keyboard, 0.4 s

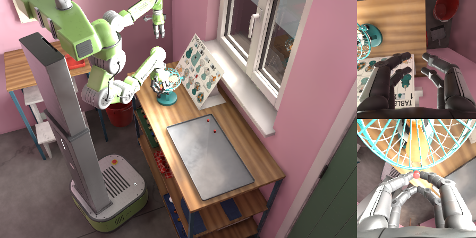R -111 1311 1435, 0 100 -1, 95 0 -31, 7, tips 19 -11 146, 18 12 146, -18 6 145, -18 -4 145. L -126 1189 1823, 0 100 0, -26 0 97, 23, tips 18 19 146, 18 -20 147, -18 -20 146, -18 19 146. Base. Camera 1486, 0 74 68, 100 0 0

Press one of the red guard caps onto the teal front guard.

R> r3 s1 x7 thumb 0 -8 4 index 0 11 6 middle 0 12 7 ring 0 -11 7 L> a1
